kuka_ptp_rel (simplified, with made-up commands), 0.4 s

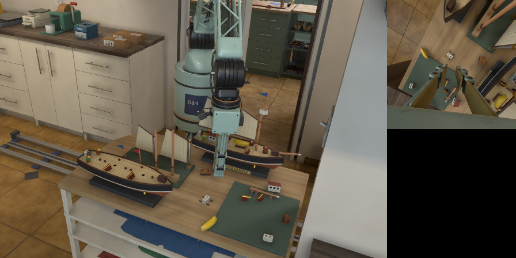R joints -13 45 96 -1 40 94, 832 180 944, 0 -1 -100, -99 -16 0, 30. Torso joints 157. Base. Camera 1814 217 1635, -87 -12 -49, -16 99 4

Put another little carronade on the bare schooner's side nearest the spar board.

PTP_REL {A1 -5.26, A2 3.00, A3 -1.88, A4 -0.24, A5 -0.94, A6 13.51}
